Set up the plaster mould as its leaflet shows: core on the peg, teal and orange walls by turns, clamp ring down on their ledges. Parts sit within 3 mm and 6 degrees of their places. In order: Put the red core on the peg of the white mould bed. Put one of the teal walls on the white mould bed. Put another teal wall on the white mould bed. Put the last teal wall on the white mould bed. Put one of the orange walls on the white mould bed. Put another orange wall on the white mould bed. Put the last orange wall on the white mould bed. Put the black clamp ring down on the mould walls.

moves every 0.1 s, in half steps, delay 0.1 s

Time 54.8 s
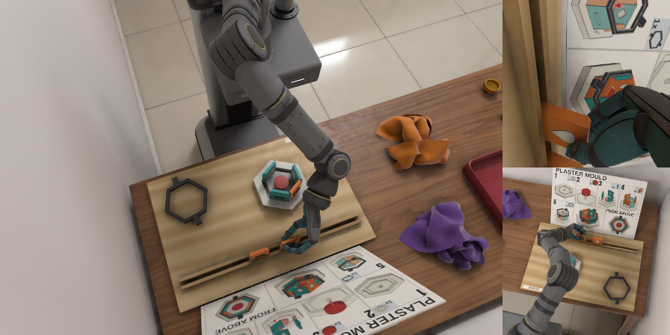C566 R520701290427563474534500406006t513529605i517548606m503549605e493623364

Rt499506498i500494498m500495498
Rt500507497i500494497
Rt500509497i500494497m501496499
hold
hold
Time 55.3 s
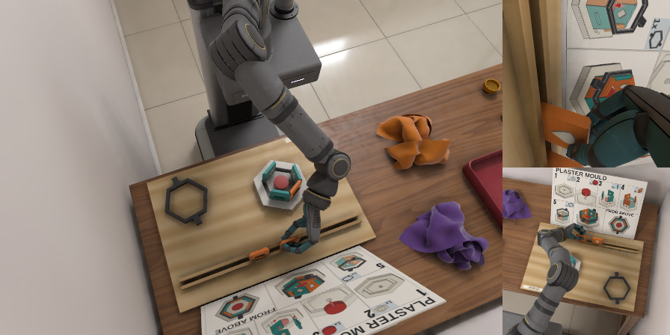C566 R520701290427563474534500406005t512529604i518546605m503547605e493623364

hold
R500498500
R500486500
R500470500e490486508
R499440503500494500500e481464518
R498414505500484500500e468440534
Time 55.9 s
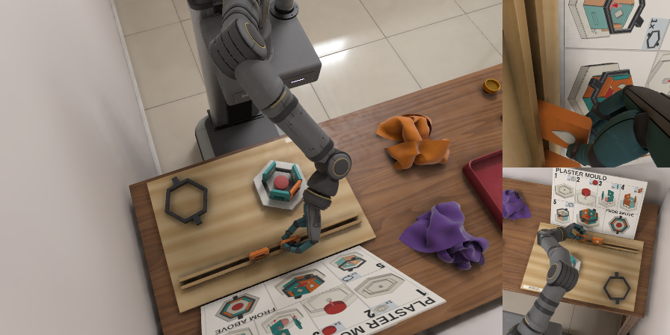C566 R520699290427563474534500406005t512529604i518546605m503547605e492621365

R496398512500462500500e451414555
R495402521500440500500e437404576
R495426532500424500500e426410586
R494454541500414500500e425426589
R494478552500412500500e418450583
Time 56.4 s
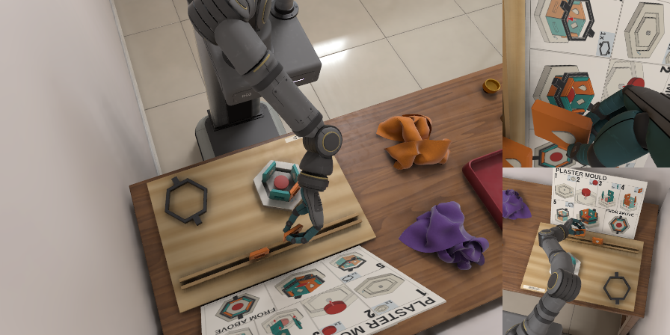C566 R520682293439563451562499422005t512529604i518546605m503547605e480604379

R493494560503410501500e405476577
R493502571503410501500
R494504579503410501500
R494504586502410499500
R495500592502410499500
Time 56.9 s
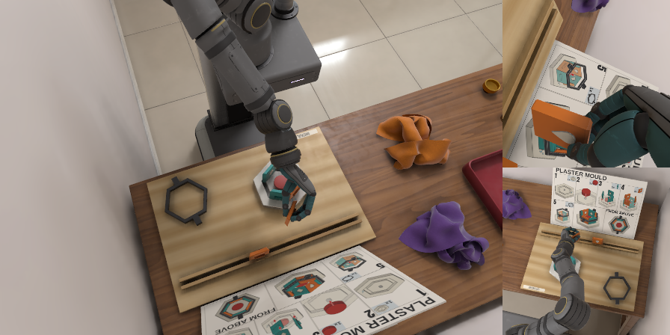C566 R520680303473563427594500465005t512529604i518546605m503547605e464602390

R493498595499410498500
R492498597499410498500
R493498593499410498500e424584553
R494500586500410500500
R496500574502408499500
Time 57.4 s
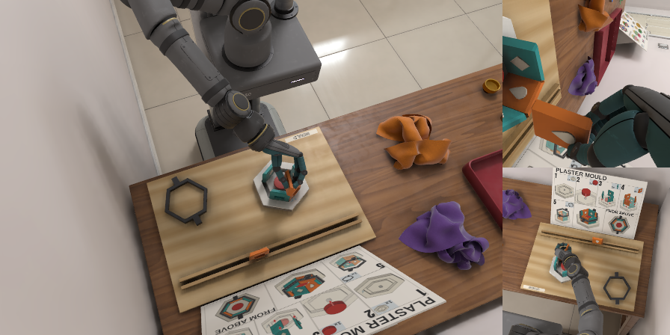C566 R521680322519564425597500525005t512529604i518546605m503547605e442617404

R497500565502408499500
R495500553502408499500
R496500545502410499500
R496504534502410499500
R497508525502412499500
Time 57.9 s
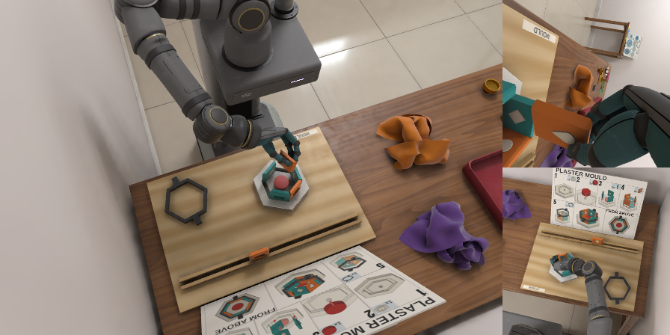C566 R522680336559563450565500576005t512529604i518546605m503547605e438627402

R499512515503424501500e535536418
R499514509503440501500e530542433
R501512504501462502500e520534456
R501508502500480500500
hold
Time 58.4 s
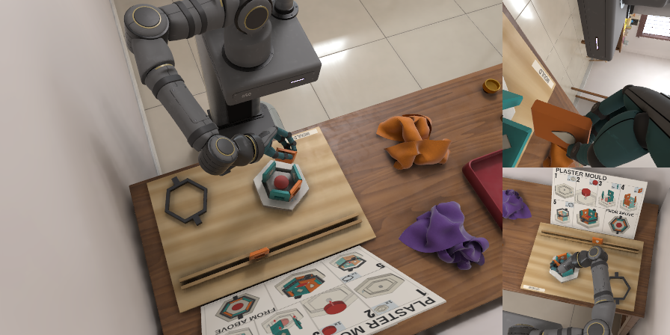C566 R522682341575564484522499598005t512529604i518546605m503547605e444635388

hold
hold
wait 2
R501502502499502496500
R501508502497502493500e488528509
R501520504e486542509
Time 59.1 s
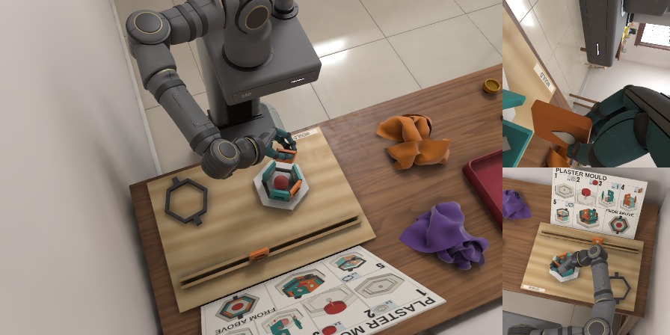C566 R522682341576563486519500598005t512529604i518546605m503547605e444636387

R501532502
R500546500
R499556498
R499560498e500542496
R501556497
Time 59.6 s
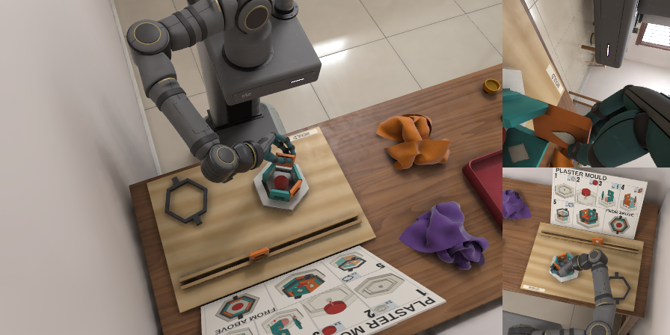C566 R522690341578561485519500598005t512529604i518546605m503547605e442643388

R501546497
R499534498500502500500e499532503
R500526500
R500520500
R500514500
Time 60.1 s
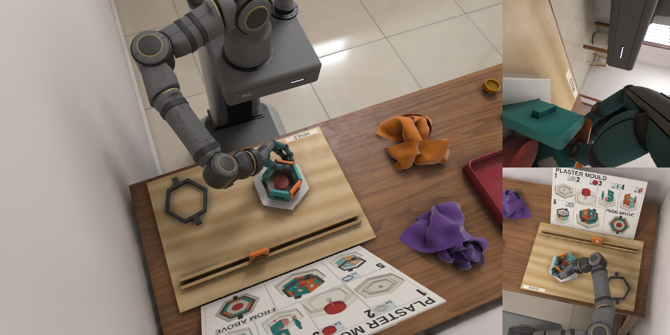C566 R522698341578561484520500598005t512529604i518546605m503547605e443650387

hold
R500502500
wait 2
Rt500501500i500500501m500501500
R500498500t501500500i500499500m500499500
Rt500499500i500501500m500501500
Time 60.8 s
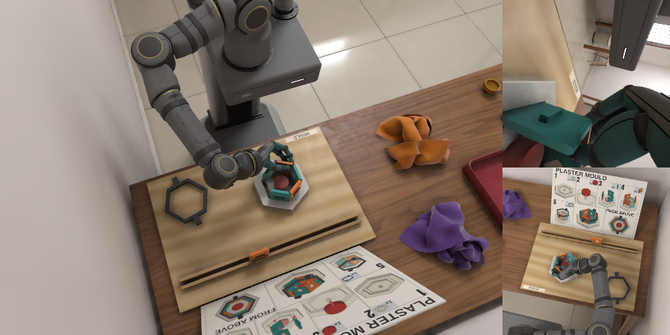C566 R522699341578561484520500598006t512528605i518547605m503548605e443651387

Rt500499500i500501499m500501500
Rt500498500i500503500m500503500
R502498499t500497500i500503500m500503500
R502486499t500494500i500507501m500508500
R502470499t500496500i500506500
